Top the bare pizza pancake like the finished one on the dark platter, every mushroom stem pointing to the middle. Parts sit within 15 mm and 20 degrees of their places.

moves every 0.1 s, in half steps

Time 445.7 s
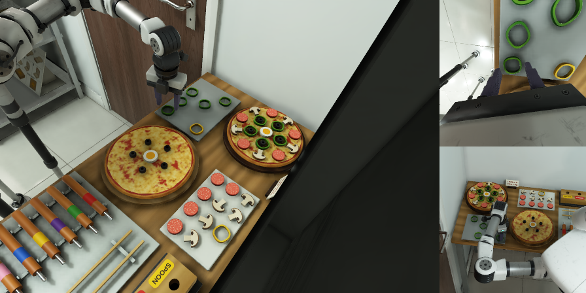C552 R474660412500600500596500471050e405601470

R498530498
R500520498500500498490
R500512500
R500506500500500500500
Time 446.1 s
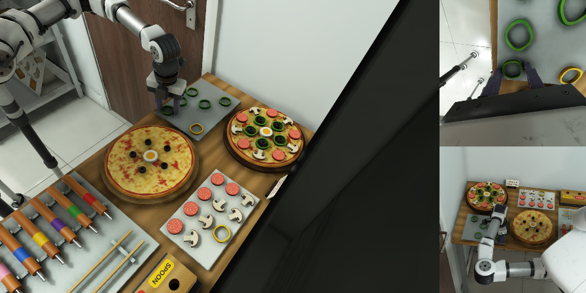C552 R474665411500600500596500471043e405603470

hold
hold
hold
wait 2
R500488502
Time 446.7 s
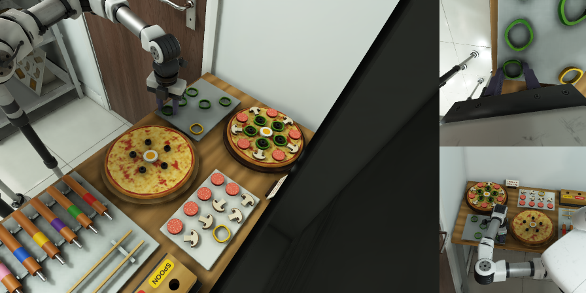C552 R474665411500600500596500471041e405603470

R500474498
R497456488
R492446471
R487452441e529482486
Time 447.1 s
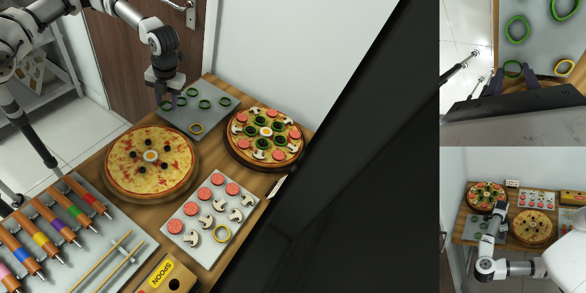C552 R474658410500600500596500471041e406599469

R481464416
R478482402
R475494398
R476502402
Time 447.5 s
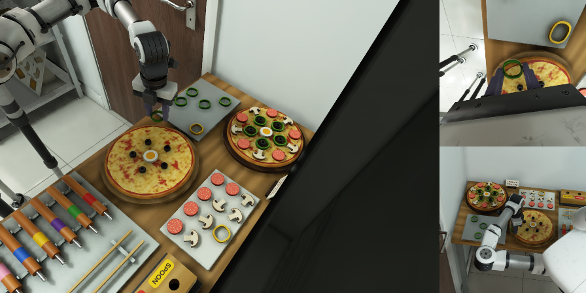C552 R468652389500600500596500471041e417596463

R479506412
R483510430
R488510449
R493508473
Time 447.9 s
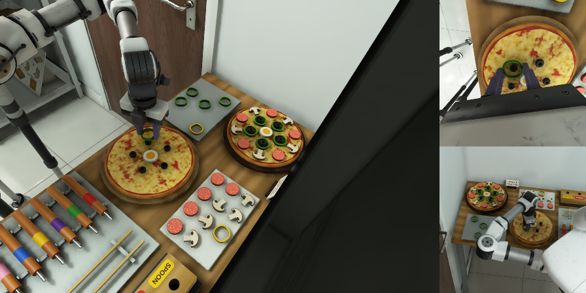C552 R464654373500600500596500471041e428595456

hold
hold
hold
R500514500
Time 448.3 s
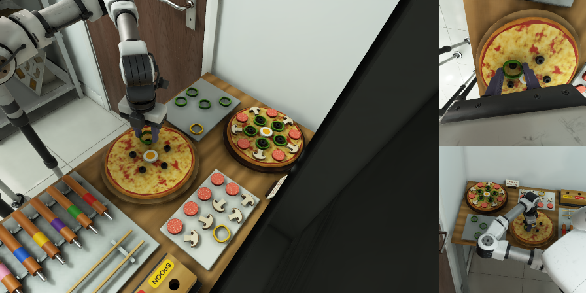C552 R464654372500600500596500471041e428595456

R500528498500498500500
R500530498
R500522500500500500510
R500512502
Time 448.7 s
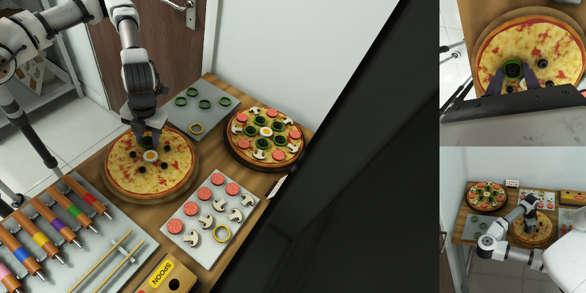C552 R464660372500600500596500472041e429598456

hold
R500502500
hold
hold
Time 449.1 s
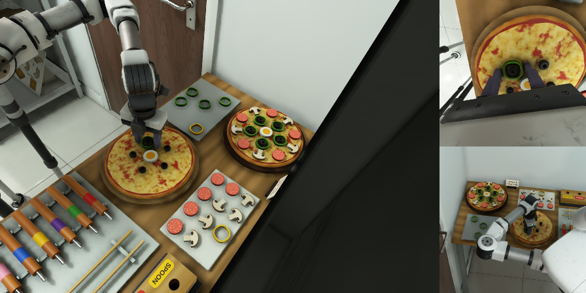C552 R464660372500600500596500471051e429598456

hold
hold
R500486500
R500474504
R509468525500506500500
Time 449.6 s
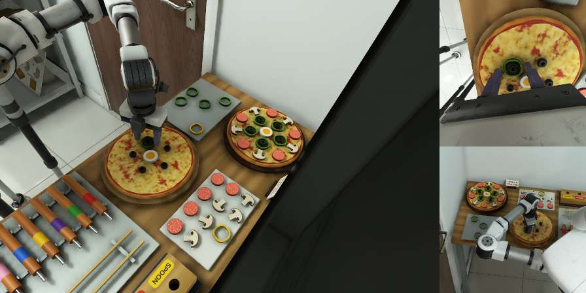C552 R464658372500600500596500471051e428596456

R518470550500514500500
R528480575500520500500
R536490592500526500500
R537498600500528500500
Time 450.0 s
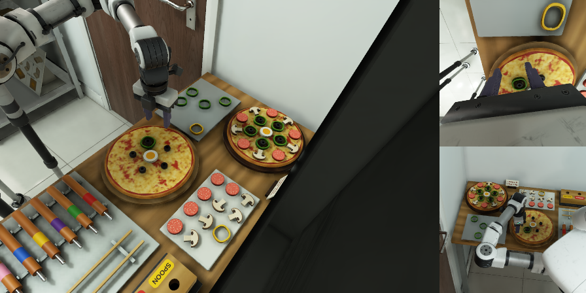C552 R470653387500600500591500458051e419596462

R537500600500528500500
R539502600500528500500
R539504600500528500500
R534512592500528500500
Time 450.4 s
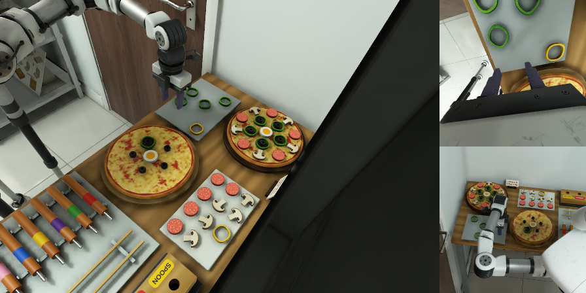C552 R479654411500600499579500438051e409599468

R530522581502528500500
R524528561502522500500
R516528544500516500500
R507518523
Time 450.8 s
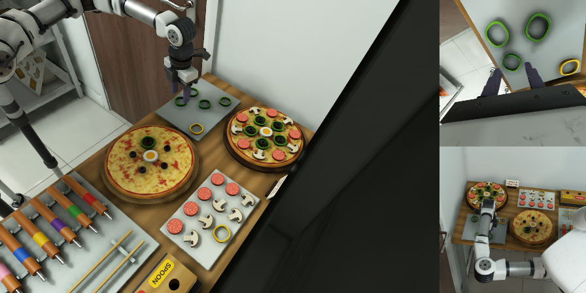C552 R484659423499600499569500427051e406602470

hold
hold
hold
hold
hold
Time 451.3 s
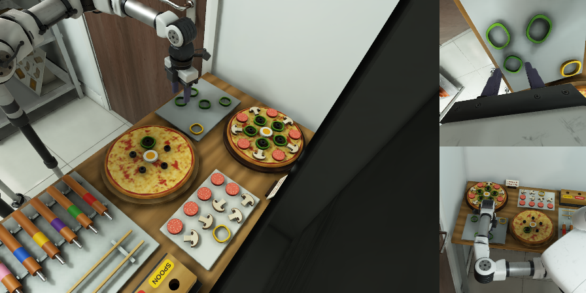C552 R484659423499600500569500427051e406603470

R502516500
R502528500
R502528500e502520500
R500520500500500500490e502520500
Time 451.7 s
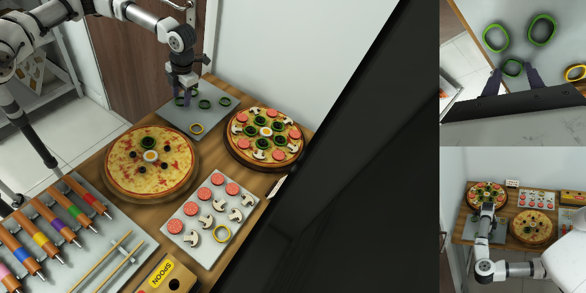C552 R484664423499600500569500427051e406605470

R500512500e500508500
R500506500e500500500
hold
hold
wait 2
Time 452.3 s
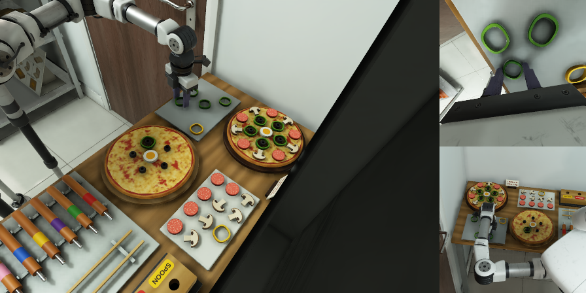C552 R484665424500600500569500427041e406606470

hold
R500488500
R500472498500502500500
R498452484500504498500
R496444464500506500500
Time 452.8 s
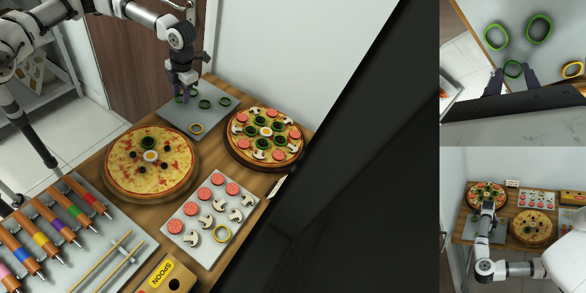C552 R484659422500600500567500426041e406603469

R494452434500510500500
R492468406500514500500
R490484390500514500500
R488494387500514500500
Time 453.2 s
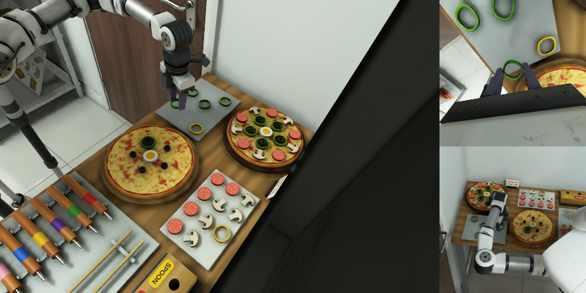C552 R482652404500600500561500421041e415599465

R488500387500514500500
R490502386500514500500
R490504392500514500500
R490506403498514500500
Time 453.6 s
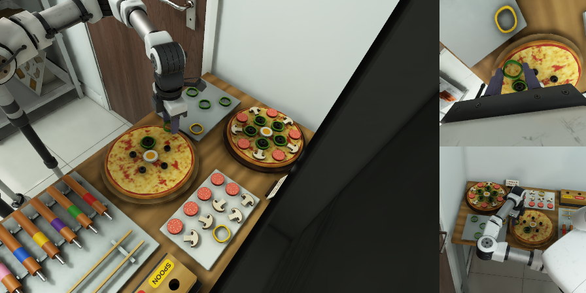C552 R480652380500600501552500415041e429597455

R490508423498512500500e547508458
R493510444500508500500e536508465
R498506470e520508481
R501502490e507504493
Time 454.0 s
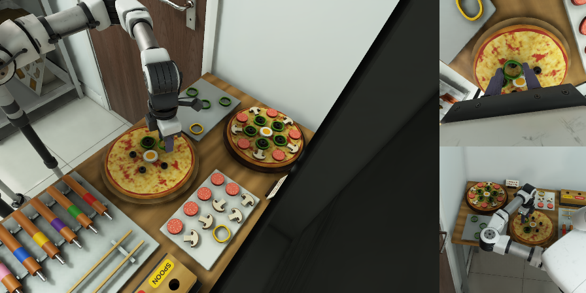C552 R478654367500600501547500412041e437598448

R500500500498500500500
hold
R500502500
R502514500
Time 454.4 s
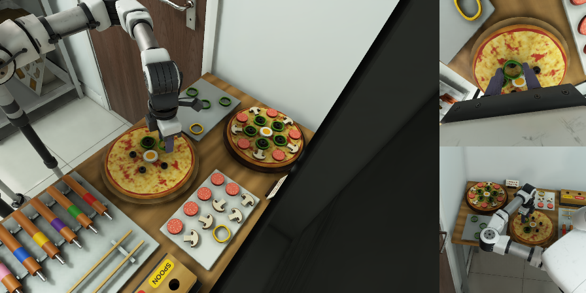C552 R478654367500600500547500412041e437599448

R502528502500502500500
R502530502
R500522502500500500509
R500510500
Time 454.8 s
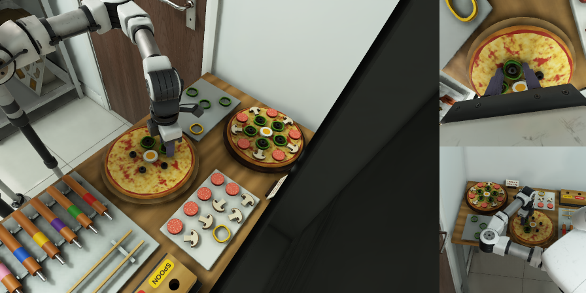C552 R478659367500600500546500411041e437601448

R500504500
hold
hold
hold
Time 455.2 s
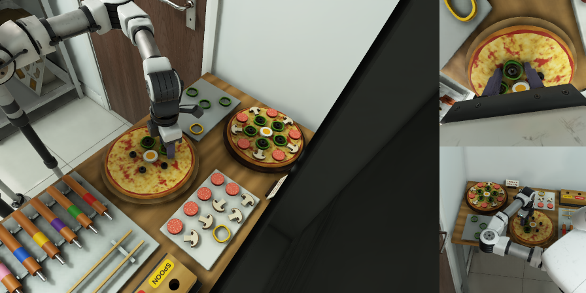C552 R478660367500600500546500411050e437602448

hold
hold
R500486500
R500474504
R505468528500496500500
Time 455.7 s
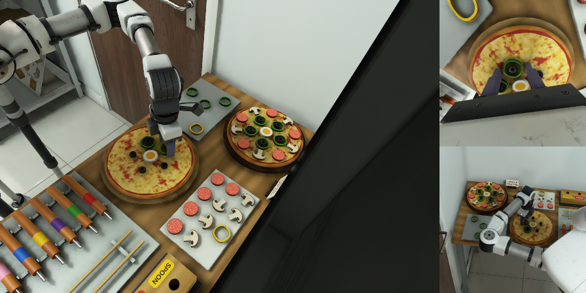C552 R478657368500600500546500411050e437600448

R511472557500492500500
R517482585500488500500
R521492602500486500500
R524498610500484500500
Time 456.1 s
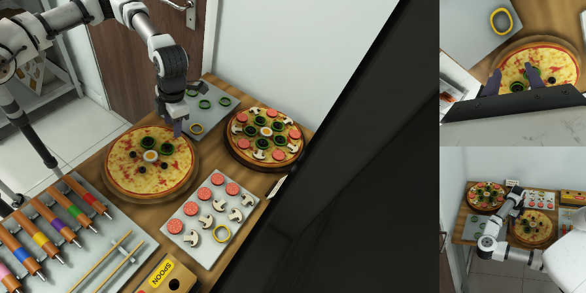C552 R482653384500600500553500415050e427599457

R522500612500484500500
R522500612502484500500
R522500612502484500500
R524500610500484500500
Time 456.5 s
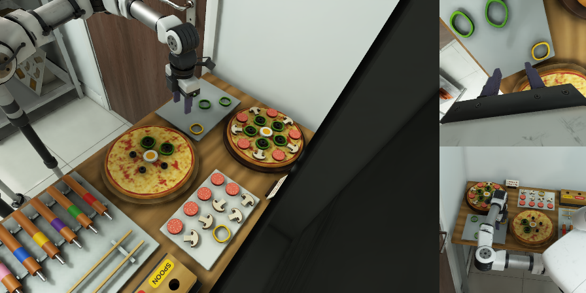C552 R487653408500600500563500422050e416599465

R522502608500484500500
R521512602500484500500
R520522592502486500500
R515528571502488500500
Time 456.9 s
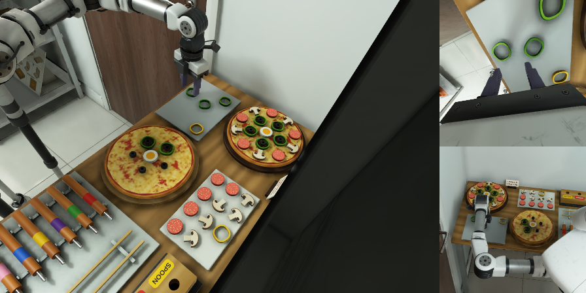C552 R492655430500600500571500430050e409601468

R508528547500490500500
R503518524
hold
hold
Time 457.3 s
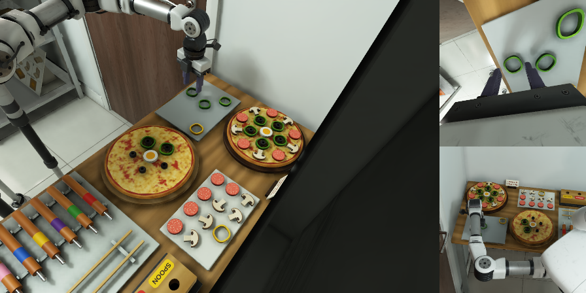C552 R493659437500600499574500433050e408603469

hold
hold
R502516498
R502530498
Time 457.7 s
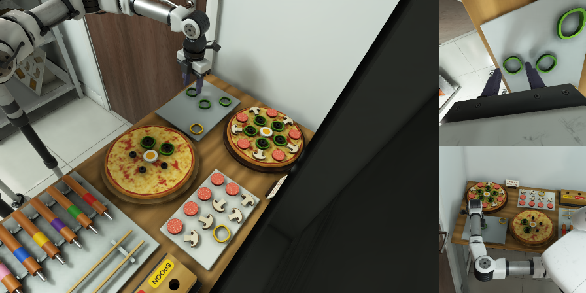C552 R493661437500600500574500433050e408603469

R502530500e502520500
R500520500500500500490e502518500
R500510500
R500504500
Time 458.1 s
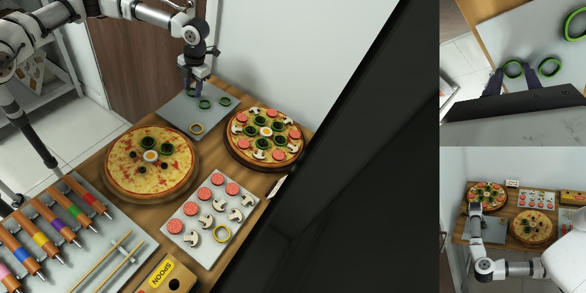C552 R493665437500600500574500433043e408606469

hold
hold
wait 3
R500488500
R500470496
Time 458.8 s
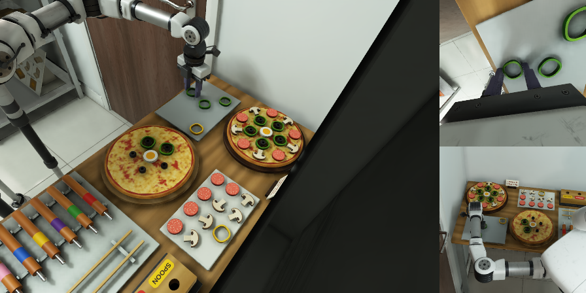C552 R493664437500600500574500433041e408606469

R492450483500504500500
R483442464500506500500
R468454436500510500500
R457470411500512500500
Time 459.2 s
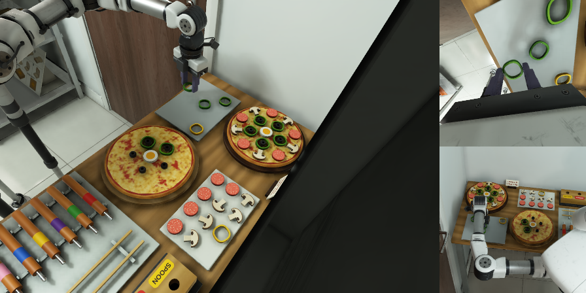C552 R489654429500600500571500430041e408600469

R451486397500514500500
R448494392500514500500
R448500392500512500500
R448500392500512500500
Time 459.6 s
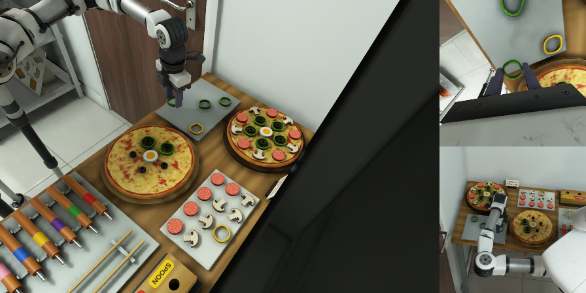C552 R480652409500600500565500424041e411598467

R448500392498514502500
R448500392498514502500
R448500392500514500500
R448500394500514500500
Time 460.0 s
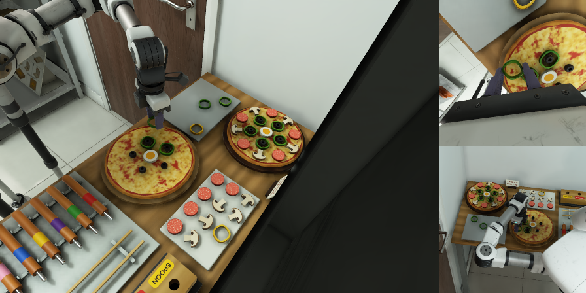C552 R467652383500600501556500417041e421596461

R451502399498512500500e559502458
R456506409498512500500
R464510426500510500500
R473510447500508500500
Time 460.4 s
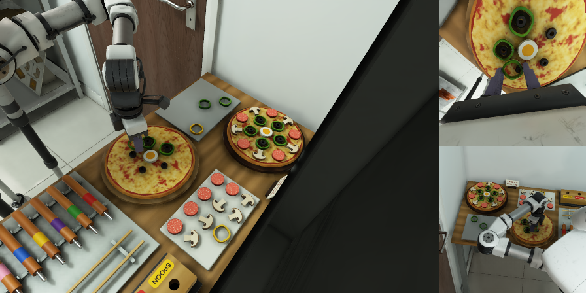C552 R457653363500600501548500413041e434596451

R484506472
hold
hold
hold
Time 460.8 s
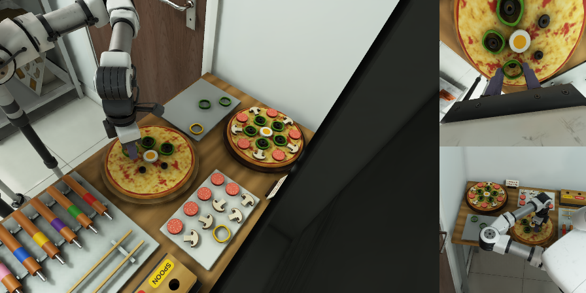C552 R455654360500600500547500412041e436596449

R502516500
R502530500
R500530502
R500520502500500500509
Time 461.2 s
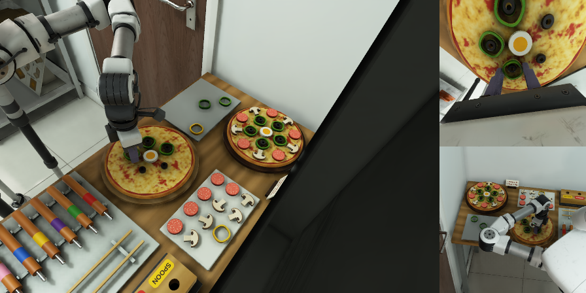C552 R455658360500600500547500412041e436598449

R500512500
hold
hold
hold
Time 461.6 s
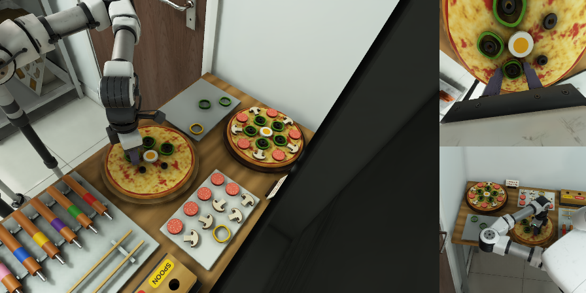C552 R455660360500600500547500412050e436599449

hold
hold
hold
R500484500
R503470506500498500500
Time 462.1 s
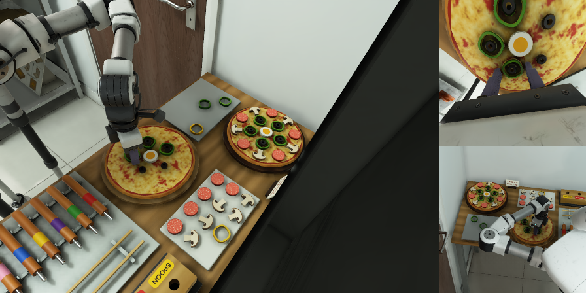C552 R455659360500600500547500412050e436598449

R520468528500488500500
R541474553500474500500
R560484577500458500500
R572494594500446500500
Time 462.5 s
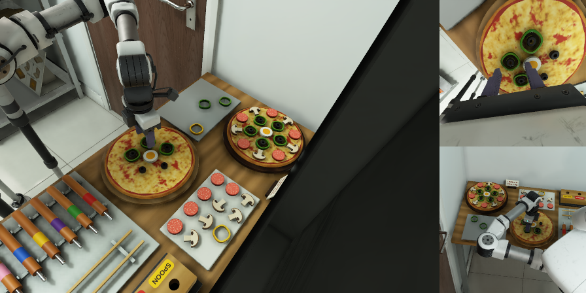C552 R465653373500600500566500425050e430596455

R579498599500442500500
R579500601500442500500
R577502601500442500500
R577502599502442500500
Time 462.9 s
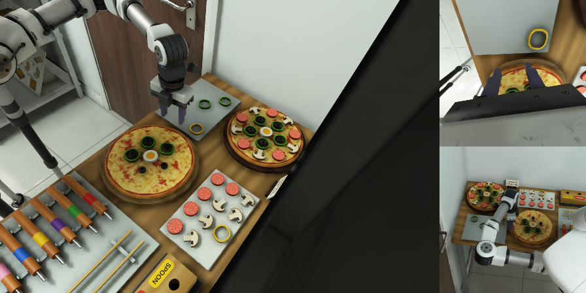C552 R482653394500600499592500461050e421596461

R577500599502444500500
R577502597502444500500
R572510592500442500500
R565520581500444498500
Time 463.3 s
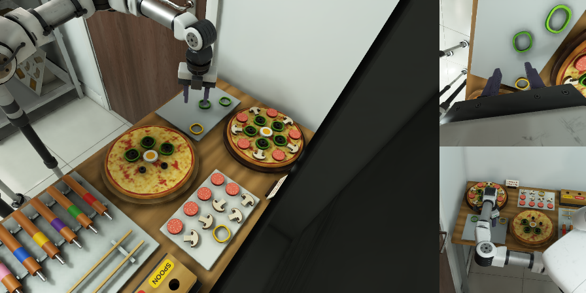C552 R497654413499600499600501497050e420596461

R550528562502454498500
R536530542502468500500
R519522520502484500500
R507508505
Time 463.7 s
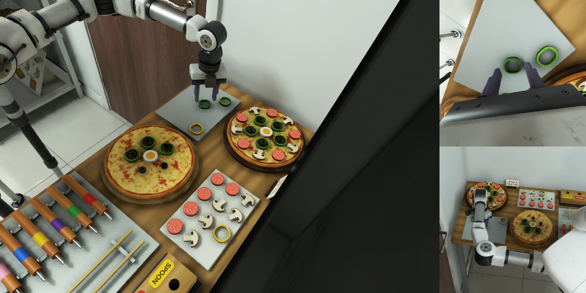C552 R505659423499600500597501523050e423599460

hold
hold
hold
hold
R500514498
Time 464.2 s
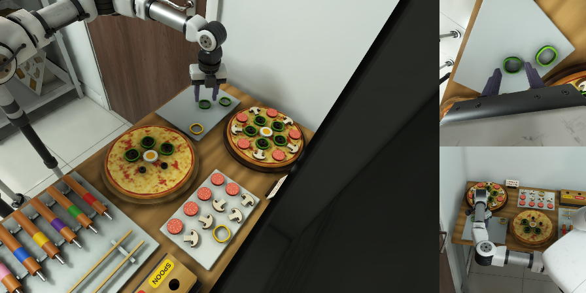C552 R505659423500600500597500522050e423599460

R500528496e500524502
R498530496e500522502
R500520498500500500490
R500510500
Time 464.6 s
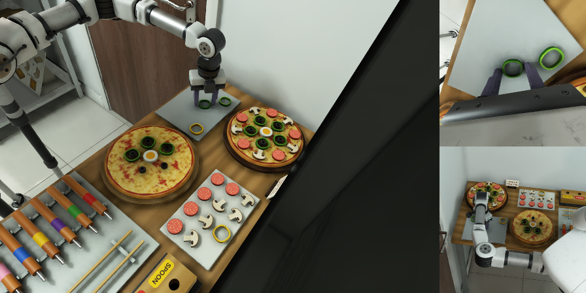C552 R505665422500600500597500522050e423602461

R500504500
hold
hold
R500502500
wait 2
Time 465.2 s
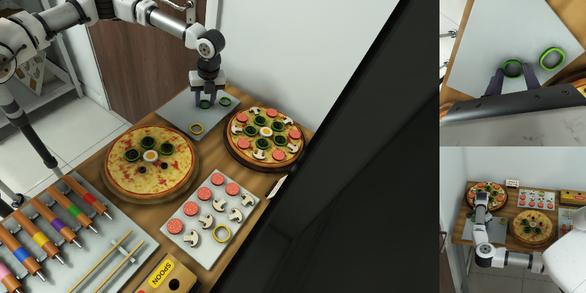C552 R505665422500600500597500522041e423602461

R500486500
R500470498
R494452483500498500500
R485442462
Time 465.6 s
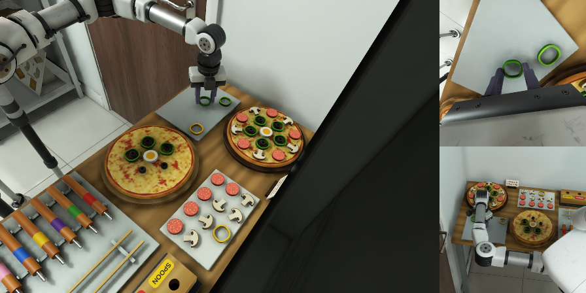C552 R505661422500600500597500523041e423599460

R475452429500498500500
R463472402500496500500
R460486388500496500500
R457496386500496500500
